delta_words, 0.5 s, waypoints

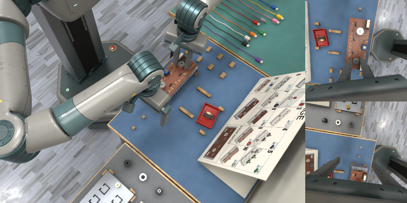R -14 802 318, 0 100 0, -77 0 64, 128. L 109 825 511, 0 100 0, -91 0 42, 30. Base. Camera 920, 0 92 40, 100 0 0

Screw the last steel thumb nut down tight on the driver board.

R up 1 away 1 tipaway 0 open 1 L up 2 ccw 39 B500499500
